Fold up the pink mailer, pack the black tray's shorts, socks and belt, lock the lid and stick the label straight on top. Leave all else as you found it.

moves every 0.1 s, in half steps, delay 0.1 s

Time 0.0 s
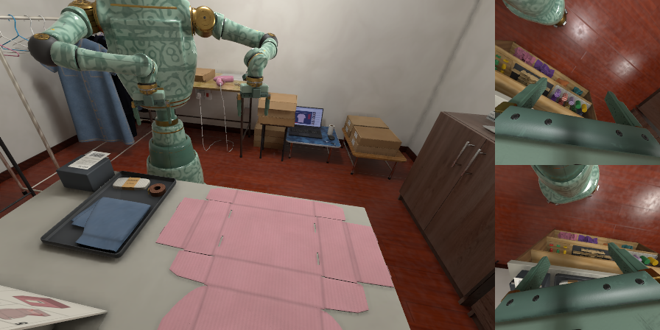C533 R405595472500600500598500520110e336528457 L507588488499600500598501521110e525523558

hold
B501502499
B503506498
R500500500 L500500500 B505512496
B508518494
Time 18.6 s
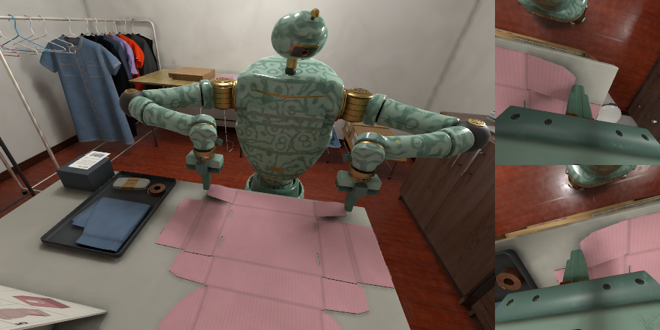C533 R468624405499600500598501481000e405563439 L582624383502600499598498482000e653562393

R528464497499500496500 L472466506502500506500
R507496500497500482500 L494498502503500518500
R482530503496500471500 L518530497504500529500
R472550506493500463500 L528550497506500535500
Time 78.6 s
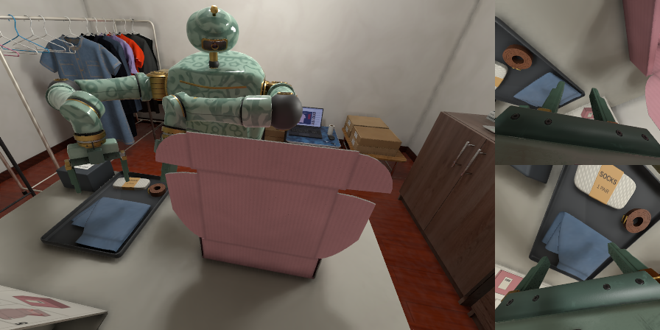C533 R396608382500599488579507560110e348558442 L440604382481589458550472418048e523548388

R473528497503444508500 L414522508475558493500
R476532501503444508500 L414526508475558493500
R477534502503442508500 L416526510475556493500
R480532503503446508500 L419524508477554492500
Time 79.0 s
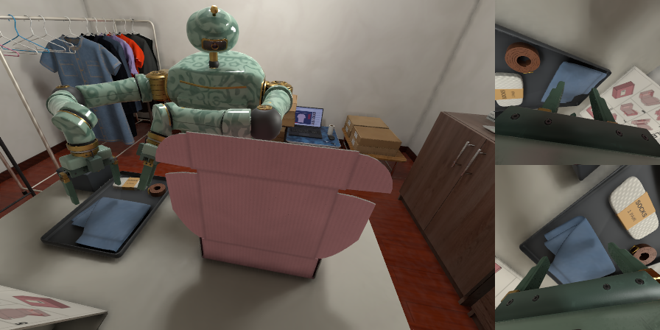C533 R390615381500600491547508588110e347564444 L422609384467582454511455411048e511557389

R485524503504460505500 L439518505481542494500
R492514503502474503500 L462510503488528497500
R497506502500484503500 L481506501494516499500
R498504501498492501500 L490502500497508500500
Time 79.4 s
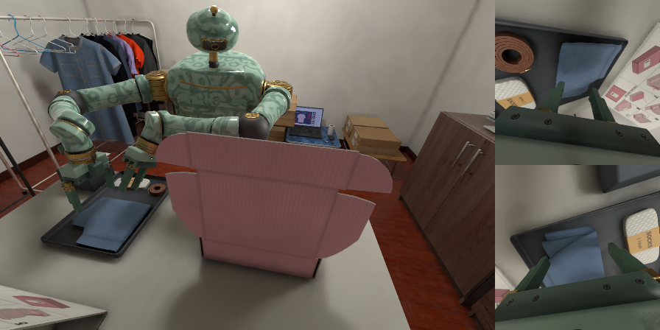C533 R388619382499600493523507597110e347568445 L411612385458579455487445417048e504563392

R498502501500496500500 L496500501498504501500
hold
hold
hold
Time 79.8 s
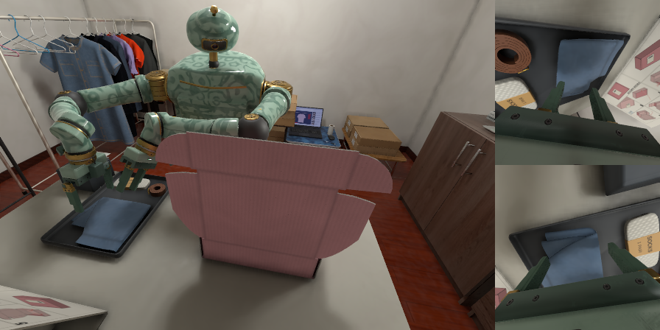C533 R387620382499600493519507598110e347568445 L409612385456578455484444418048e504564392

hold
hold
R501496502
L501498502
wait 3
R503528498 L501498502
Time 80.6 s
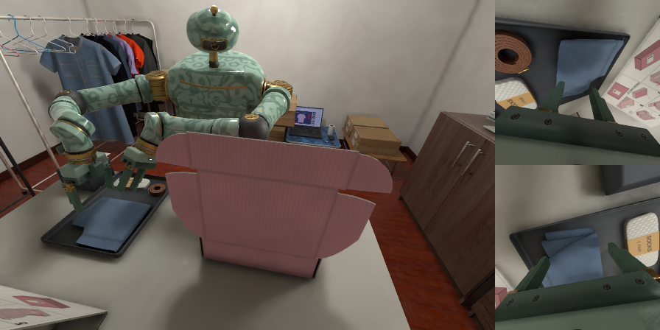C533 R387620382499600493519508598110e347568445 L409612385456578455484444418048e504564392

R507554492 L502498503
R505548494
R503526498
R501516502
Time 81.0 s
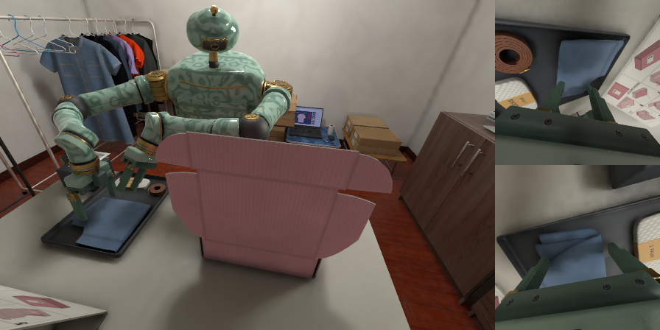C533 R388628381499600493519507598110e348572444 L410612386456578455484444418048e504564392

R501518502500500500496
R499518498
R499516498504500499496
hold
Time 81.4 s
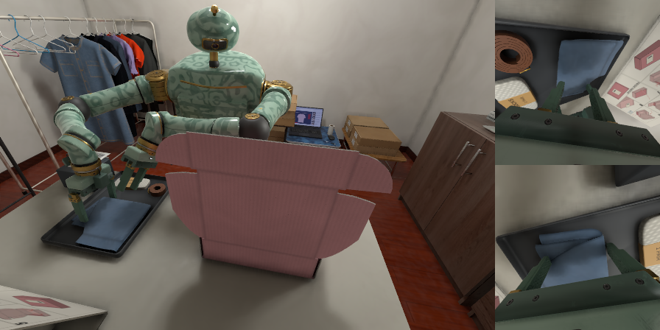C533 R388629380498600490519510598106e348573445 L410612386456578455484444419048e504564392

R499516498
hold
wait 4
L498502497
hold
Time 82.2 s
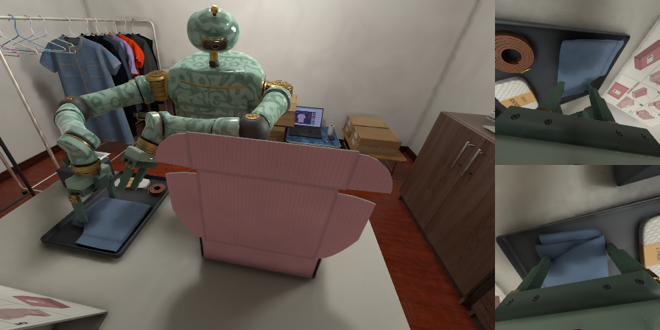C533 R388629380498600490519510598106e348573445 L410612386456578455484444419048e504564392

hold
hold
hold
R499510498515500497500
R499506498525500497500
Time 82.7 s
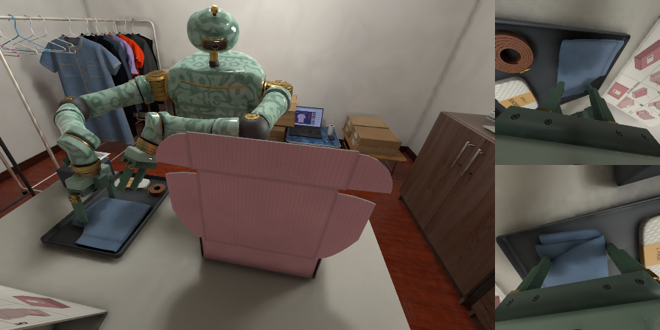C533 R388629380498600491519509598106e348573445 L410612386456578455484444419048e504564392

R499502498529500496500
R499504498529500496506
R499504498528500494506
R499506498526500495506
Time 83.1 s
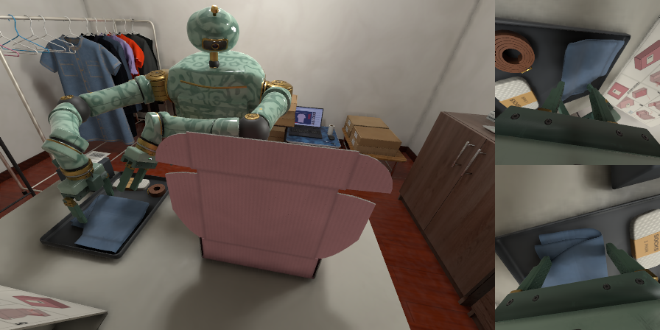C533 R388626379501600508519492598104e352571439 L410612386456578455484444419048e504564392

R499508498523500498506
R499510498520500497506
R499510498520500497506
R499510498519500496506
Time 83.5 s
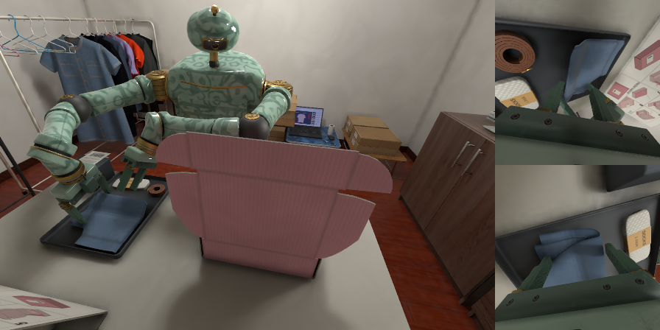C533 R388624378504598521519479596100e356569434 L410612386456578455484444419048e504564392

R499512498518500497506
R499512498516500498506
R499514498513500498506
R500516500512500499506
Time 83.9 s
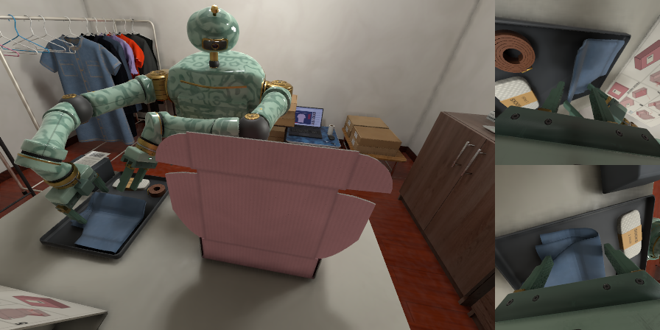C533 R388623378506595530518469593096e361567429 L410612386456578455484444419048e504564392

R498516501507500500506
R500518503504500499506
R500518503503500500500
R500518503503500500506
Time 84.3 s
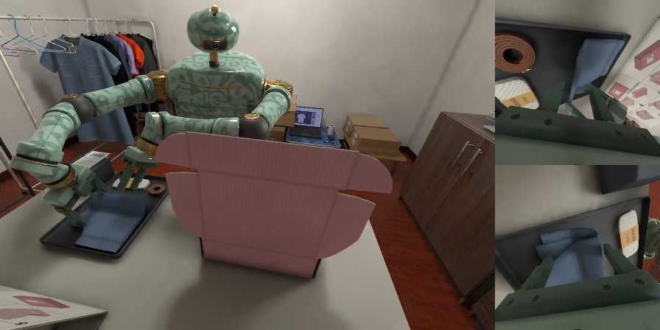C533 R388623377507594533518466593095e363567428 L410612386456578455484444419048e504564392

hold
hold
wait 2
L485528479500500500503
L472554461
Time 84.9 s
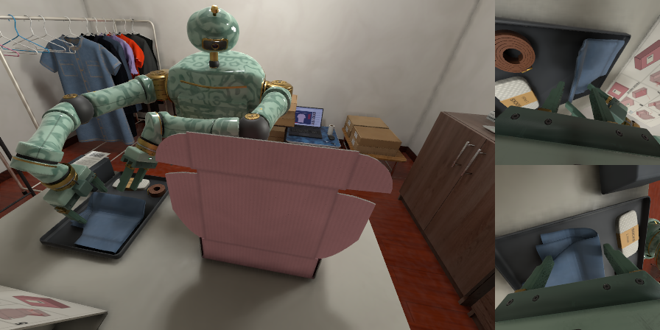C533 R388623377507594533518466593094e363566428 L409612386456578455484444419048e504564392

R500520503 L470556460
L476540468
L483524477500500500503
L489516486
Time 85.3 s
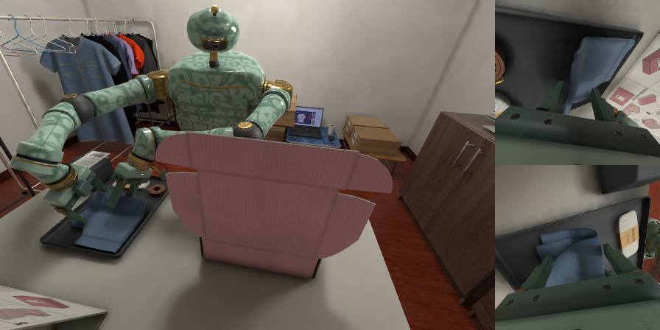C533 R388623377507594533518466593094e363567428 L404622378456578455484444418051e500571394

hold
hold
hold
L499502498500500500460
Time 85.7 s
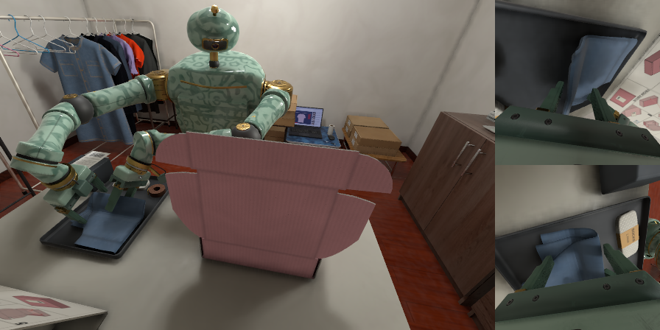C533 R388623377507594533518466593094e363567428 L403624377456578455484444419051e499572395

L499502498500500500460
L500502497500500500462
R502516506504500499496
R500516507
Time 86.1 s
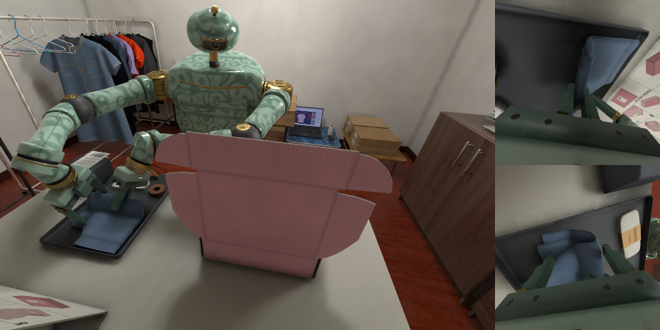C533 R387623377507595532518468593090e362567428 L403624378456578456483445418014e499573395

hold
hold
hold
R500516507506500501496
R502514509506500501510
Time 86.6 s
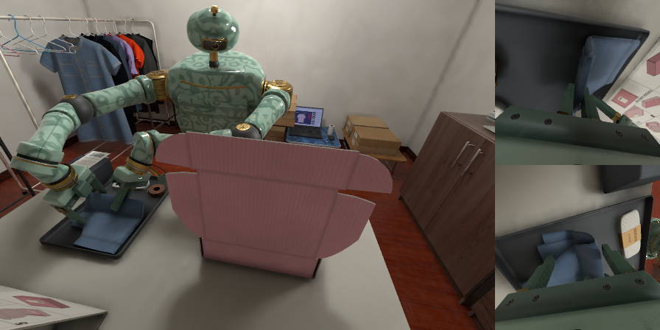C533 R387623377507595532518468593089e362567428 L403624377456579456483445418014e499573394

R499504513507500500507
R493488515507500500515
R470470520
R445456526
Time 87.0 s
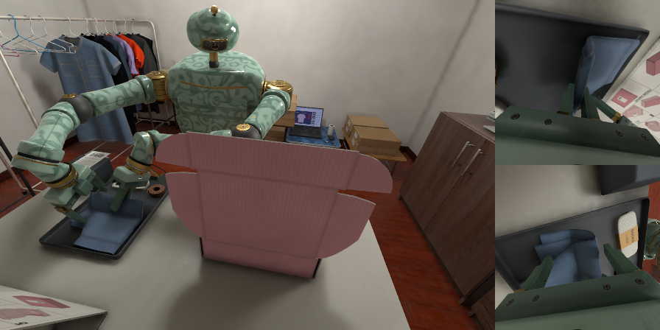C533 R387622378506594533517467593102e361566429 L403624377456578456484444419014e499573394

R431456528 L500498503
R431466531500500500500 L500492503
R464482552493498500500 L502458496
R502494573484494502500 L504418492
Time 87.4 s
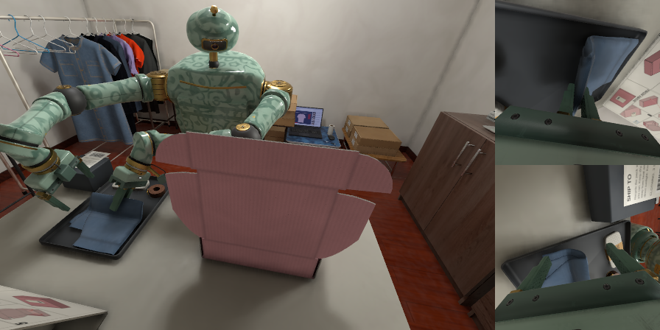C533 R374614384507594534518466592105e354561436 L403623377456578455484444419014e499572394

R532500583480492503500 L504396489
R547502577480492503472 L504394489
R560504565478492501500 L503396488
R570506558478490501500 L506396488
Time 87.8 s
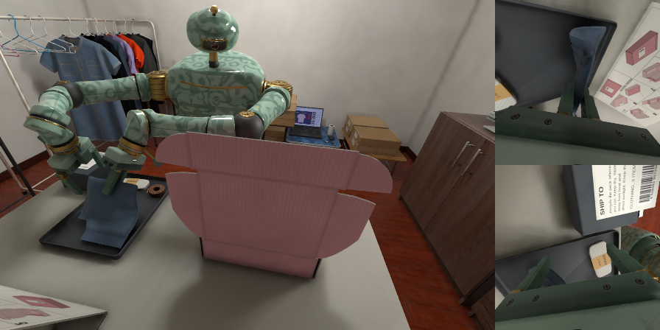C533 R378613399503598521514479597103e343561451 L403604375456578455484444419014e500562393

R575504554478490501500 L514398489503500500500
R574504550481492501500 L527400490504500499500
R557504537486494501500 L542406494504500499500
R538502524490496500500 L556414499504500499500
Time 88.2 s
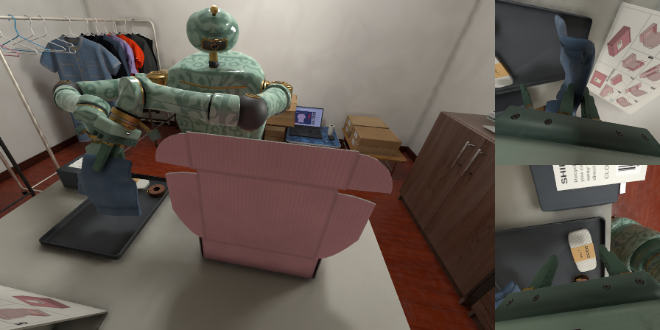C533 R393614410500600505508495600077e340563456 L406583372457579457484446418014e502550393

R522502513494498499500 L570426501507500500500
R513500508 L582438500
L592456494506500498500
R502498503500500500500 L600470491506498498500
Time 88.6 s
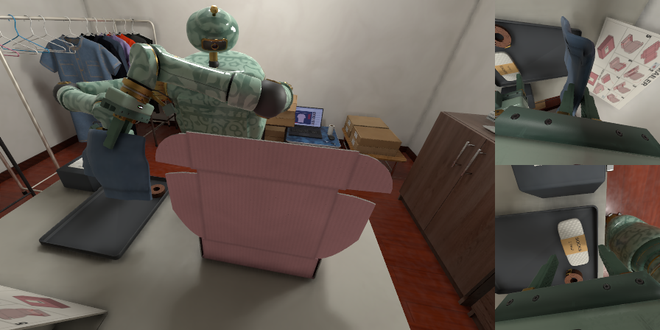C533 R399615414500600500506500600077e340563456 L420567371457580459484449416014e515541391

R501500502 L602484490506498498500
L603494489506500498500
L605502485506500498500
L605504485507500500500
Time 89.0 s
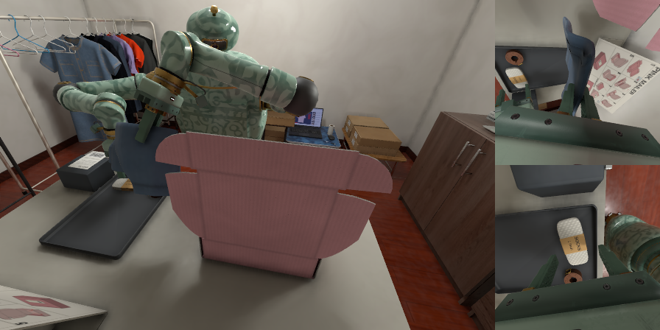C533 R399615414500600500506500600077e340563456 L441562369458582462483452414014e534540390

L604504486506500498500
L605504485506500498500
L605504485506498498500
L604504486506498498500
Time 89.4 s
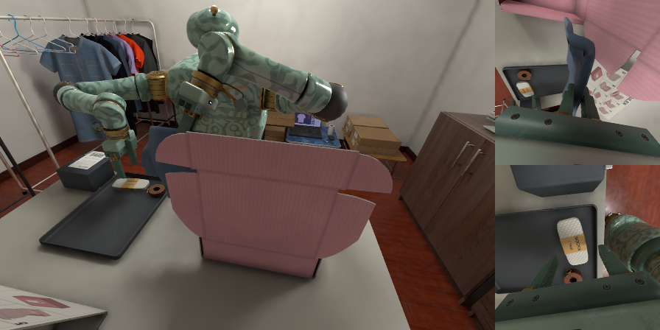C533 R399615414500600500506500600077e340563456 L463563365458584466483455412014e553543393

L604504486506500498500
L604504486
L604504483
L605502485
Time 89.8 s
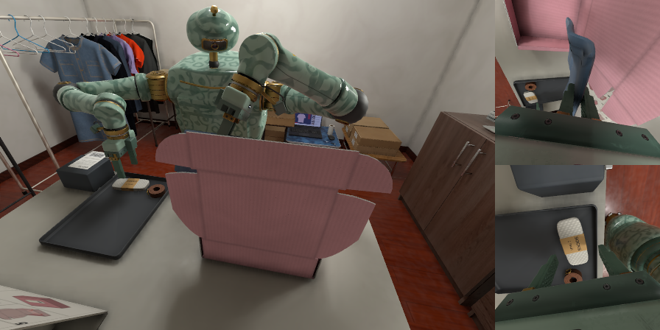C533 R399615414500600500506500600077e340563456 L485563361459585468483459411014e570547399

L604502486
L599502487
L574502490
L547500493
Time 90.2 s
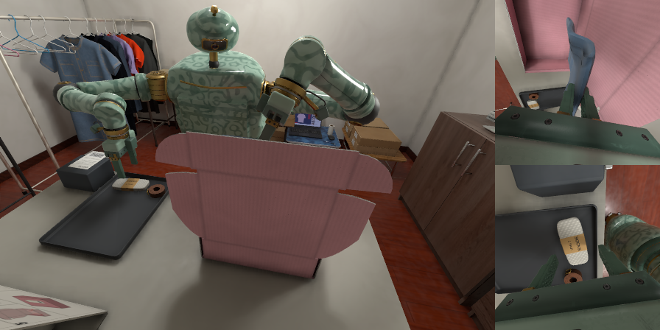C533 R399615414500600500506500600077e340563456 L507564357459585468483459411014e583551409

L520500497
hold
hold
hold
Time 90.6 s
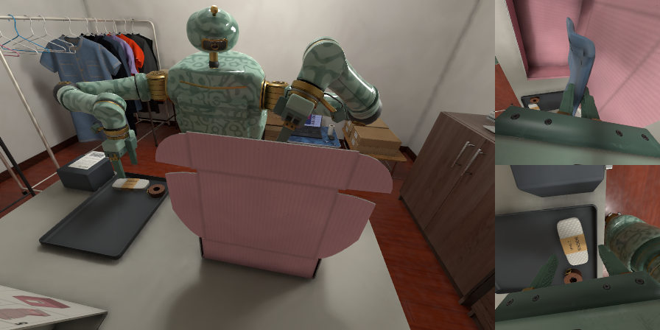C533 R399615414500600500506500600077e340563456 L513564356459586469483459410014e586552411

hold
hold
L500496503
L501496504
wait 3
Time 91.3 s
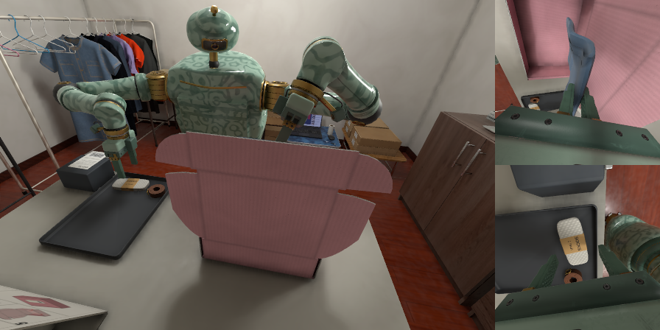C533 R399615414500600500506500600077e340563456 L513564356459586468483459410014e586552412

R501524492500498500500 L497528485
R501548484500496500500 L495560469
R502564486500496500500 L495578459
R501560494 L493574460500500500500
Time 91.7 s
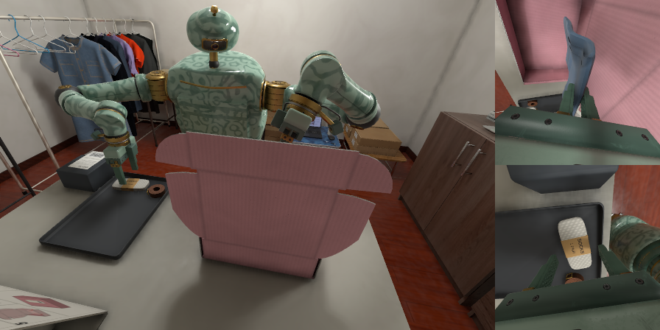C533 R399620412500600500504500600077e341566455 L512570353459586469483459410014e585555411

R501544502 L493570463
R500526503498500501465 L494570465
R501512502 L497566475
R501502502 L498556491500500500500
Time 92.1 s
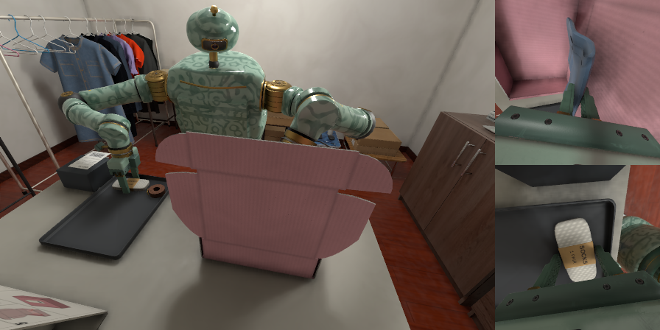C533 R399630411500600500503500600055e342572455 L510588344459586469483460410014e583562408

L504544519503500500500
R498496501 L508540544506500498500e523504525
R498480501 L511548562510500497500
R498464501 L511560569515500497500
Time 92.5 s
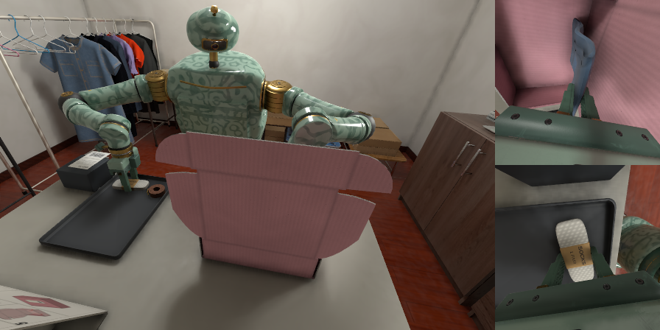C533 R399630411499600500503500600047e342572455 L511596347459587471483461409014e586566411

R494468495500508500494 L511574566518500497500
R486482488500518500500 L511582559519500499500
R481490484502522499500 L509578546518500497500
R482492486500520500500 L507566532515500497500
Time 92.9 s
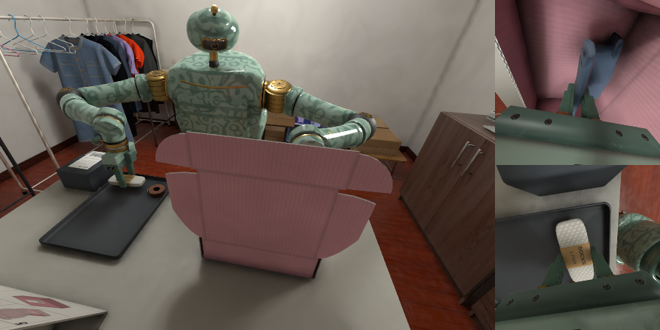C533 R397624410500600500512500599046e341569455 L514614362461590482482474405014e591569417

R488494491500512500500 L504546519
L502524509
hold
hold
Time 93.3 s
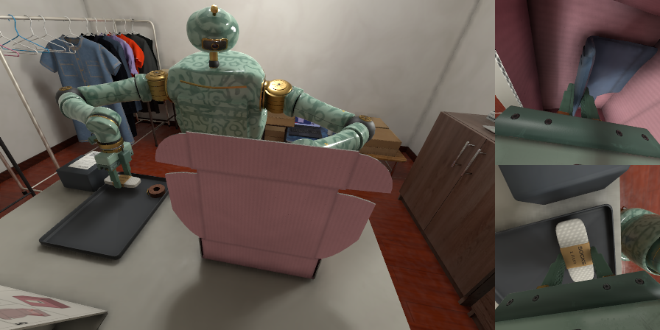C533 R395624408500600500519500598046e341568456 L514622365463592487482479404014e591572419

hold
L500496500500500500531
L501490502502500499500
L505462506508500497500
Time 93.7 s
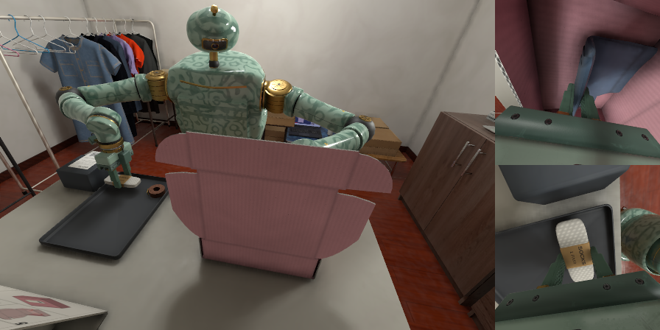C533 R395624408500600500519500598046e341568456 L514622365463592487482479404028e591572419

L507432510514500492500
L503418500517500493500
L498426484518500494500
L494458458515500497500
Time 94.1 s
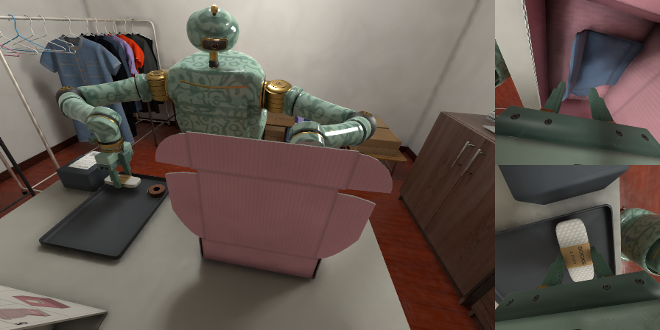C533 R395624408500600500519500598046e341568456 L515609365467594496481489402045e589568415

L489498438513500498460
L490550450510500497460
L496580478509500498476e478530484
L505570521e510522510
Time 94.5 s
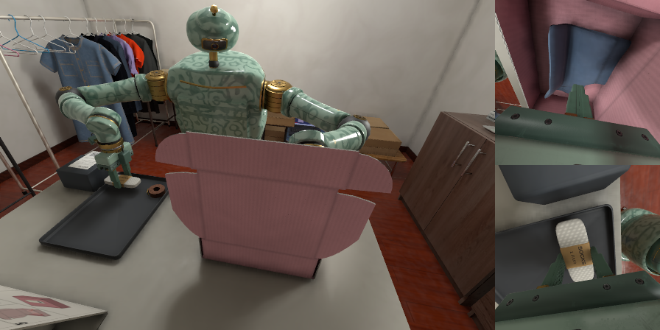C533 R395624408500600500519500598046e341568456 L513612355470595505481499402000e580567406

L509540553
L511518566
L510512564
L510518554
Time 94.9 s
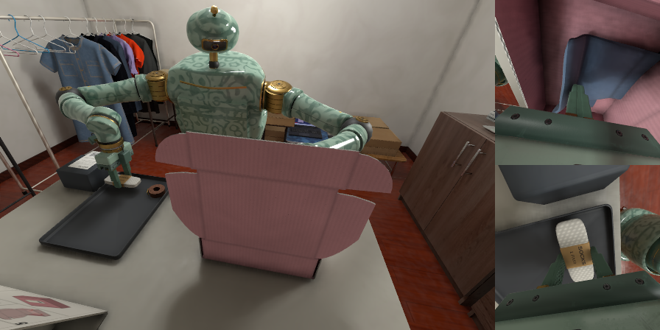C533 R395623408500600500519500598046e341568456 L515620365469595506481500402000e585570411

L508518544
L505490524
L500454507
L493422500
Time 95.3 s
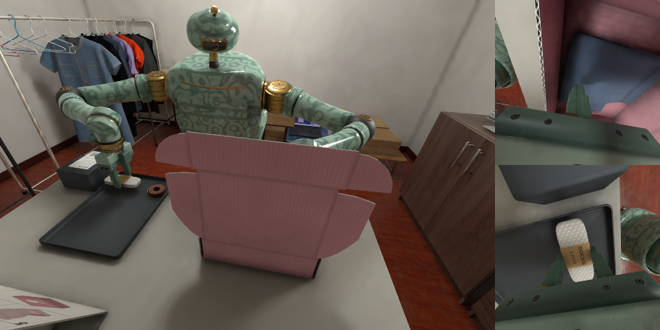C533 R395624408500600500519500598046e341568456 L517620373469595506481500402000e590570416

L483406500500500497500
L466406508
L449418518500500497500
L430444529500500497500
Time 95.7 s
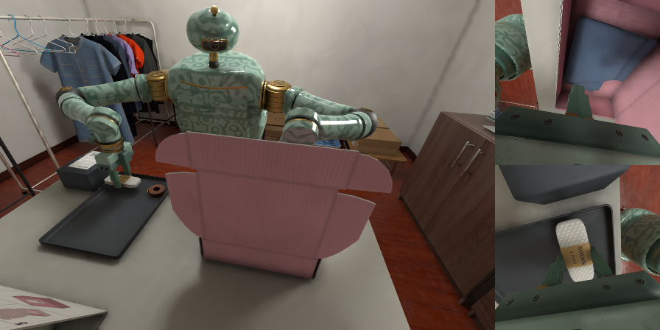C533 R395624408500600500519500598046e341568456 L512602374471595505481500402000e587564412

L416466537500500497500
L408482543500500497500
L405490543499500498500
L404496541499500498500
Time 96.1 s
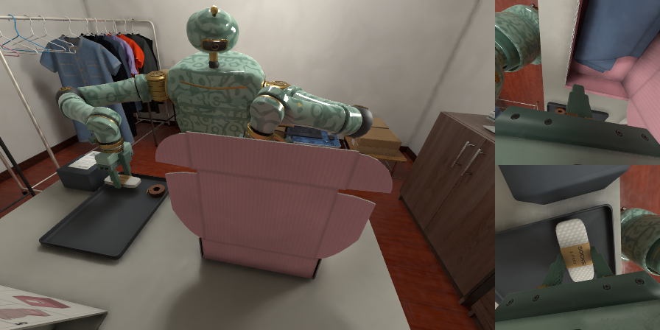C533 R395624408500600500519500598046e341568456 L494595382473596505481500402000e578559403

L404502538499500498540
L404508536499500498540
L403514534500500497540
L402516532500500497540
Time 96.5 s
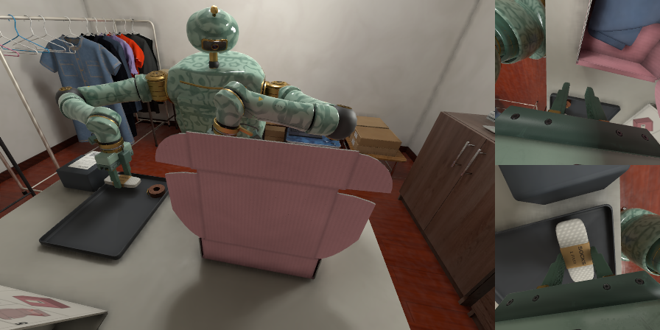C533 R395624408500600500519500598046e341568455 L477596389475597504481500402030e561556394

L403518530499500498534
L404520528
L404522528500500500500
L404528528499500498500
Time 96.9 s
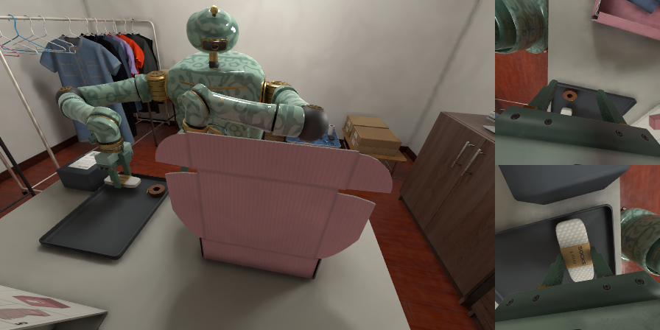C533 R395624408500600500519500598046e341568455 L456600396477597504481500402074e541556388

L406534524
L409544522499500498500
L417550516
L438542511
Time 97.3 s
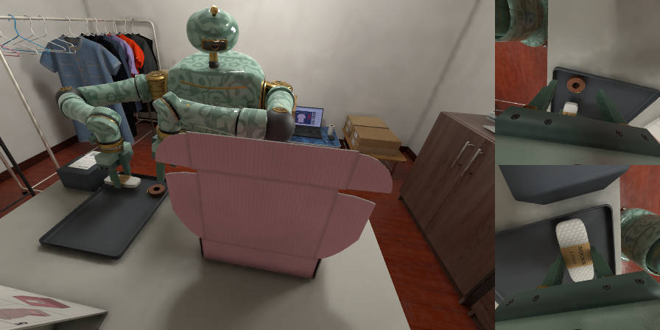C533 R395624408500600500519500598046e341568455 L434609403480598504481500402074e520558388

L462528506498500501500
L481514501
L490508500
L496504501
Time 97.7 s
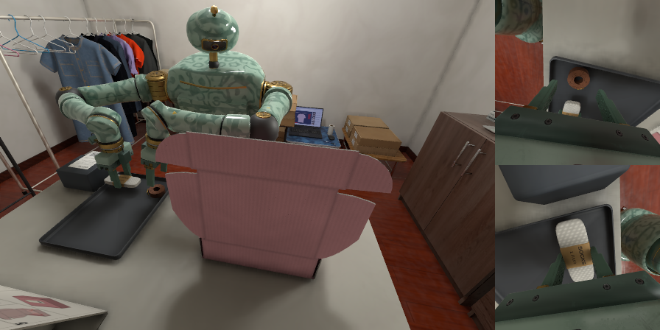C533 R395624408500600500519500598046e341568456 L427614404480598504481500402074e510562390

hold
hold
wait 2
L496524501
L490550500
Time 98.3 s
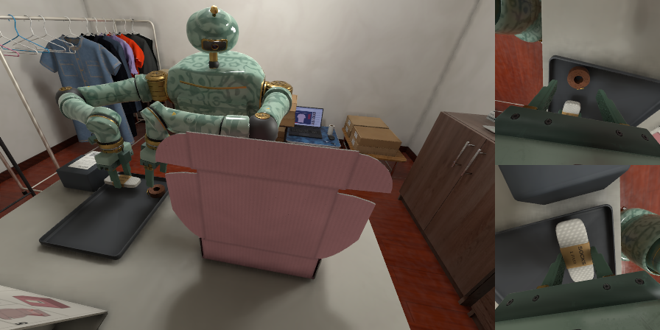C533 R395624408500600500519500598046e341568456 L426614404479598504481500402074e509563390

L487562499
L487558499
L491544502
L494526502
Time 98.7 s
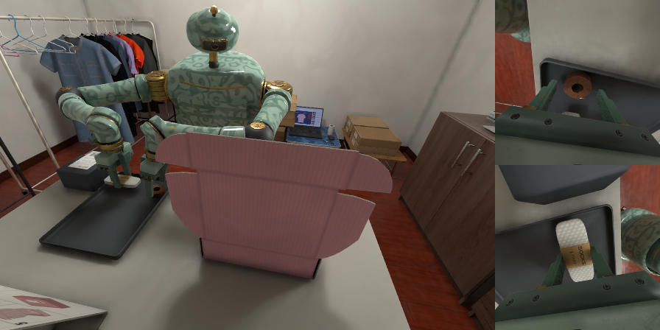C533 R395624408500600500519500598046e341568456 L424626403479598504481500402074e507571391

L498510501500500500500
hold
hold
L501502502500500500471
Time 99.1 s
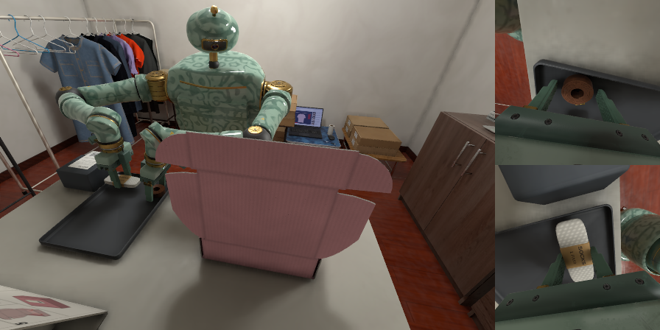C533 R395624408500600500519500598046e341568456 L423629404479598504481500402074e506573392

L501500502
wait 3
L500500500500500500492
L500496500
L500480500
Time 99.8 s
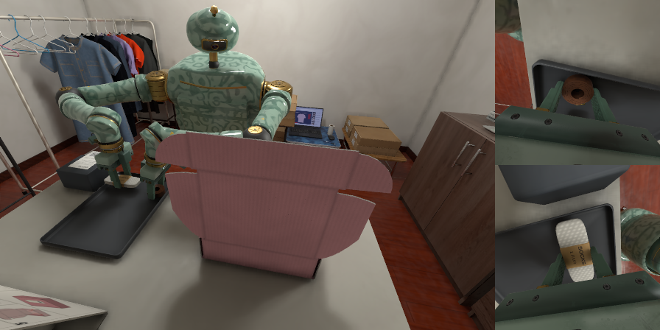C533 R395624408500600500519500598046e341568456 L423629404479598504481500402052e506573392

L501464502
L500464500
L500474497
hold
